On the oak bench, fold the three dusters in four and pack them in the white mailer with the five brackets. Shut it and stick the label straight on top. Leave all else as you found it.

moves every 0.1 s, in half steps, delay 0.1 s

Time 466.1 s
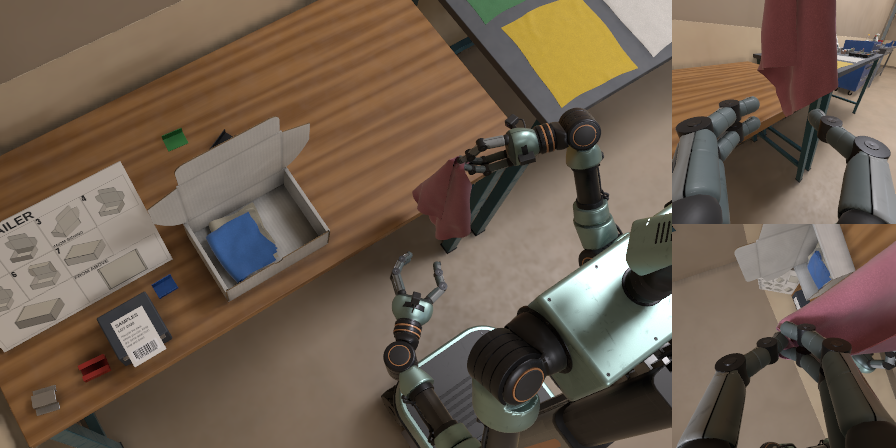C568 R588832423406528481532593480000t500496646i512505648m488502646e673869383 L573889386525509596597500475050t500534645i512467646m488467647e595857264

hold
hold
hold
L501494502502500499500t500502500i500498500m500498500
L501488508506502498500t500508500i500492500m500492500
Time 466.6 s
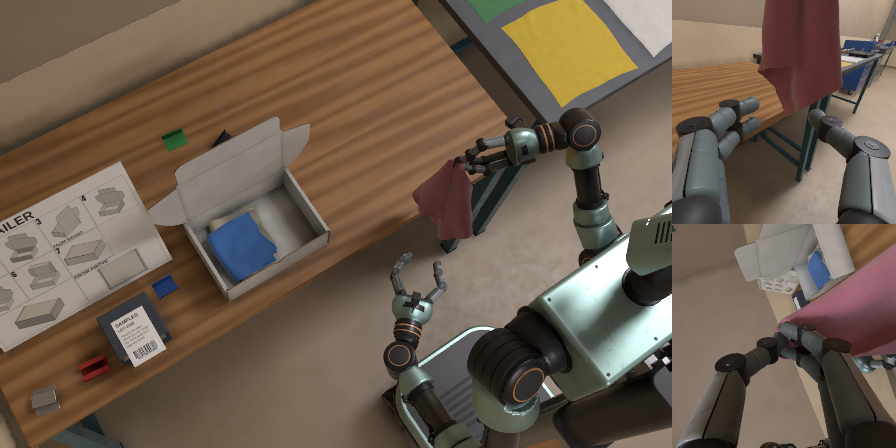C568 R588832423406528481532593480000t500496646i512505648m488502646e673869383 L573889386525509596597500475050t500534645i512467646m488467647e595857264

L501482516510502499500
L503476522514504498500
L504470530518504496500
L506470536520504496500
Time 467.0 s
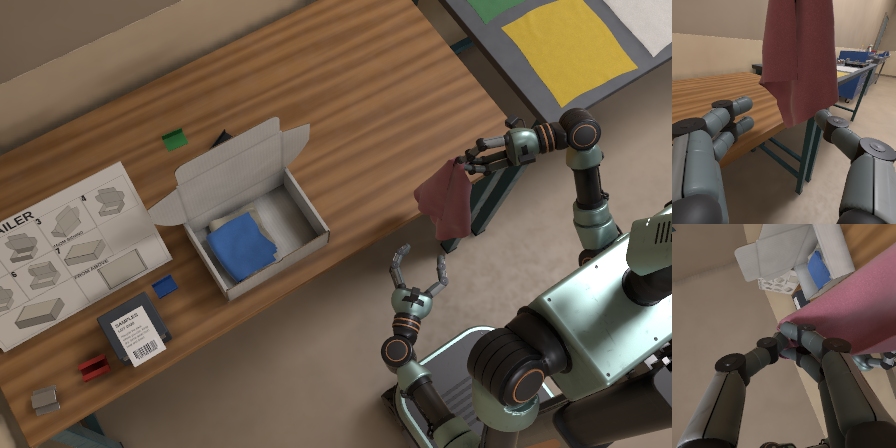C568 R588832423406528481532593480000t500496646i512505648m488502646e673869383 L573885390527501596596500473065t500541645i512460646m488460647e596859268

L509472539519504494500
L509476539519504494500
L509482539515504495500
L511484541512502498500
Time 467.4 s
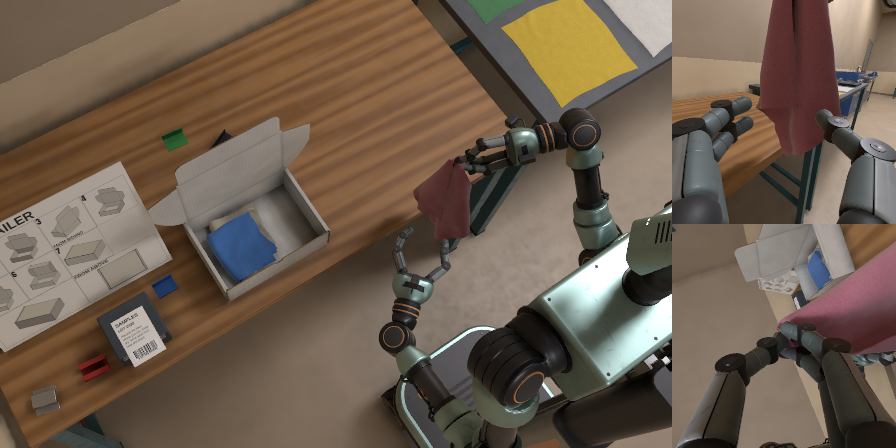C568 R588832423406528481532593480000t500496646i512505648m488502646e673869383 L575879398529486595596500470065t500542645i512460646m488460647e598863277

L512488538
L513490532
L509494522
L506496513
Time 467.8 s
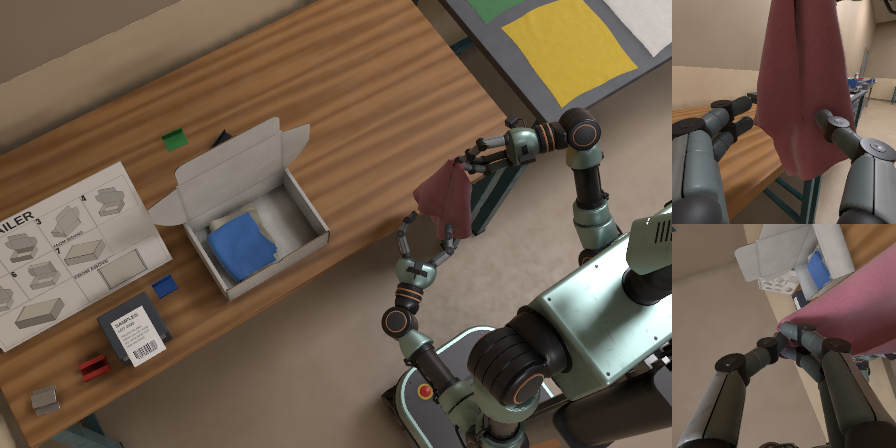C568 R588832423406528481532593480000t500496646i512505648m488502646e673869383 L577877406530483594595501470065t500542645i512460646m488460647e602866287

L504498505
hold
hold
hold
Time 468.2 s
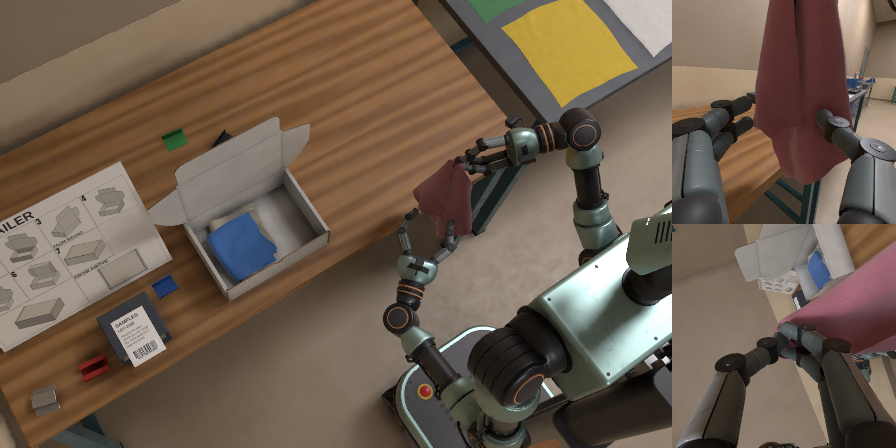C568 R588832423406528481532593480000t500496646i512505648m488502646e673869383 L577877407530483594595501470065t500542645i512460646m488460647e603866288

hold
hold
L501498497
hold
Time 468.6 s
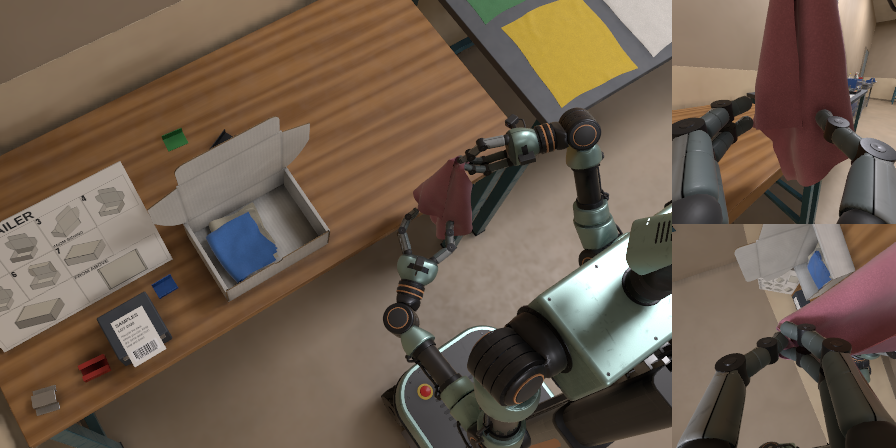C568 R588832423406528481532593480000t500496646i512505648m488502646e673869383 L577877407530483594595501470065t500542645i512460646m488460647e603866288

hold
hold
hold
hold
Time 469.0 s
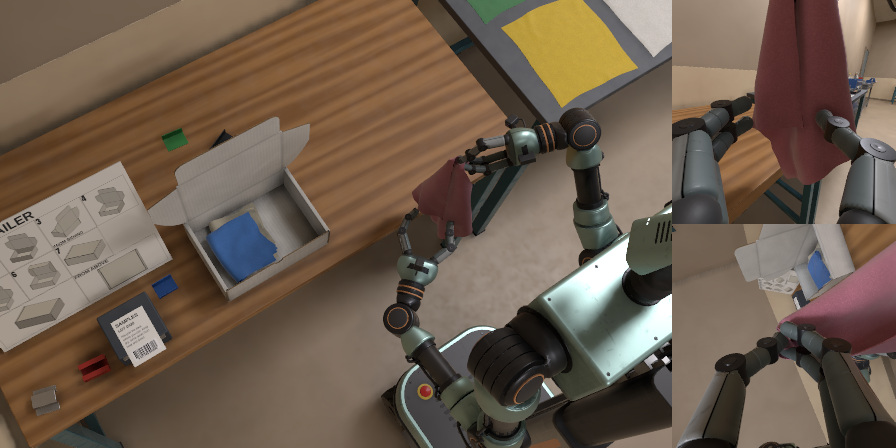C568 R588832423406528481532593480000t500496646i512505648m488502646e673869383 L577877407530483594595501470065t500542645i512460646m488460647e603866288

hold
hold
hold
L502500499
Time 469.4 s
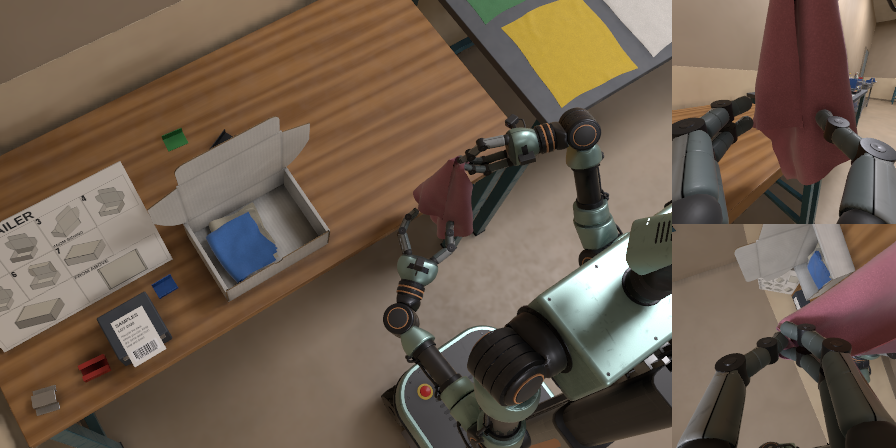C568 R588832423406528481532593480000t500496646i512505648m488502646e673869383 L577877407530483594595501470065t500542645i512460646m488460647e603866288

L503502501
L504504505
L505506509499502498500
L508508510
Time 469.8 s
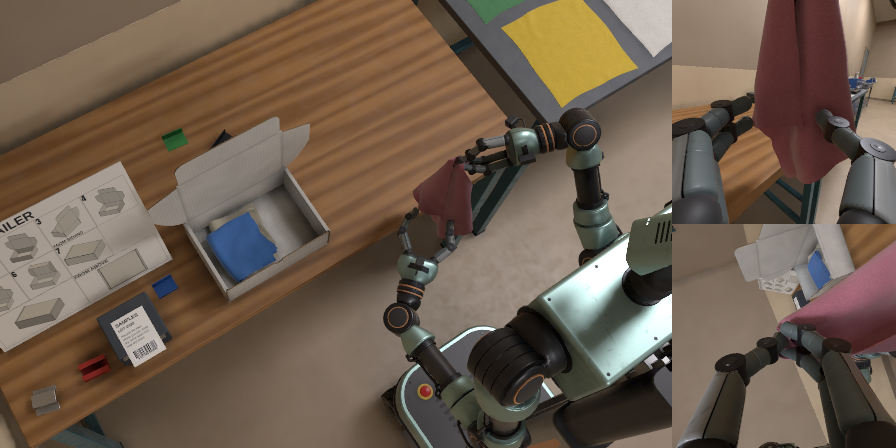C568 R588832423406528481532593480000t500496646i512505648m488502646e673869383 L578878408530483594595500469065t500542645i512460646m488460647e603867290

L508508510
L507506508
L504502505
hold
